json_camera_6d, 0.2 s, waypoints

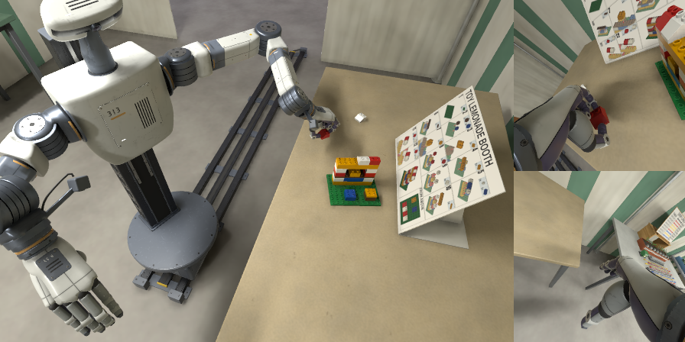R -291 222 567, 3 65 76, 71 52 -47, 96, tips 15 -12 123, 21 106 124, 4 106 125, -13 107 122, -28 104 102. L 243 -129 1111, 15 60 78, -92 37 -11, 17, tips 17 -24 107, 18 -66 107, 6 -45 63, -10 -42 56, -22 -42 51. Base. Camera 838, -3 -65 -76
{"right": {"position": [-0.291, 0.222, 0.567], "rotation": [0.700, -0.558, 0.446, 0.714, 0.516, -0.473], "gripper": 0.096, "thumb": [0.015, -0.012, 0.123], "index": [0.021, 0.106, 0.124], "middle": [0.004, 0.106, 0.125], "ring": [-0.013, 0.107, 0.122], "little": [-0.028, 0.104, 0.102]}, "left": {"position": [0.243, -0.129, 1.111], "rotation": [0.360, 0.705, -0.611, -0.921, 0.372, -0.113], "gripper": 0.017, "thumb": [0.017, -0.024, 0.107], "index": [0.018, -0.066, 0.107], "middle": [0.006, -0.045, 0.063], "ring": [-0.010, -0.042, 0.056], "little": [-0.022, -0.042, 0.051]}, "base": [0.000, 0.000, 0.000]}

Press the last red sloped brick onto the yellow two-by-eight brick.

{"right": {"position": [-0.291, 0.222, 0.567], "rotation": [0.700, -0.558, 0.446, 0.714, 0.516, -0.474], "gripper": 0.096, "thumb": [0.015, -0.012, 0.123], "index": [0.021, 0.106, 0.124], "middle": [0.004, 0.106, 0.125], "ring": [-0.013, 0.107, 0.122], "little": [-0.028, 0.104, 0.102]}, "left": {"position": [0.248, -0.123, 1.095], "rotation": [0.189, 0.746, -0.638, -0.970, 0.242, -0.005], "gripper": 0.002, "thumb": [0.018, -0.035, 0.103], "index": [0.019, -0.056, 0.103], "middle": [0.006, -0.046, 0.063], "ring": [-0.010, -0.042, 0.057], "little": [-0.021, -0.042, 0.051]}, "base": [0.000, 0.000, 0.000]}
